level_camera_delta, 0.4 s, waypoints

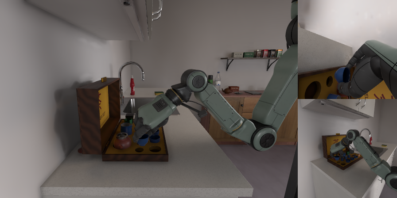R -22 257 505, -40 82 41, -72 -1 -69, 26, tips 20 25 149, 19 86 150, 8 54 76, -14 52 67. Base. Camera 354, 0 23 97, 100 0 0

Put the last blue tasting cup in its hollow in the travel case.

R550519531501501499485t501513498i502487497m500499501r500499500
